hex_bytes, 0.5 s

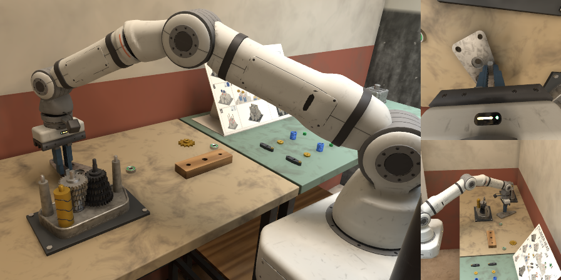R -349 461 779, 0 100 0, -65 0 -76, 12. Base. Camera 496, 2 42 91, 100 -6 0

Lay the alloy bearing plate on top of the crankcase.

856817580808802BFFFFF800800800
